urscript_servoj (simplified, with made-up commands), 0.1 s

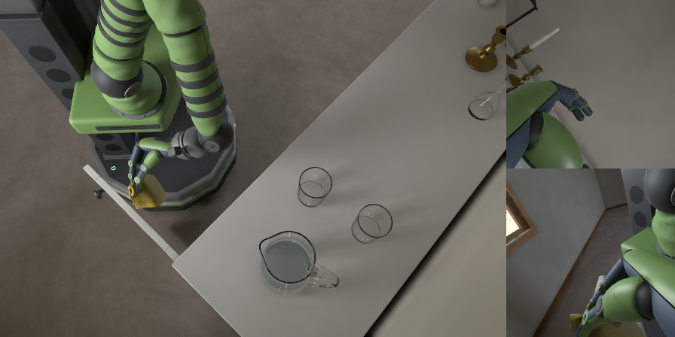R joints -41 26 -87 144 151 -69 40, 99 -487 886, -54 -55 -64, -71 70 0, 0, tips 14 29 147, 15 46 145, 6 37 69. L joints -4 37 -6 116 -65 -70 102, 616 2 1010, -10 -99 7, -99 9 -13, 118, tips 15 27 141, 23 -110 144, 6 -110 144. Torso joints 353. Camera 375 -834 1775, 1 39 -92, 100 -4 -1
right: servoj([-0.7186, 0.4597, -1.5103, 2.5129, 2.6333, -1.2062, 0.7004])
right: rq_move(255)
right: set_thumb([0.014, 0.029, 0.147])
right: set_index([0.015, 0.046, 0.145])
right: set_middle([0.006, 0.037, 0.069])
left: servoj([-0.0717, 0.6415, -0.0984, 2.0280, -1.1360, -1.2285, 1.7882])
left: rq_move(0)
left: set_thumb([0.015, 0.027, 0.141])
left: set_index([0.023, -0.110, 0.144])
left: set_middle([0.006, -0.110, 0.144])
set_torso([0.353])

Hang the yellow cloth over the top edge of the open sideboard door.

right: servoj([-0.6178, 0.4482, -1.5369, 2.5215, 2.5424, -1.1336, 0.6787])
right: set_thumb([0.017, 0.063, 0.142])
right: set_index([0.022, 0.011, 0.124])
right: set_middle([0.007, 0.037, 0.066])
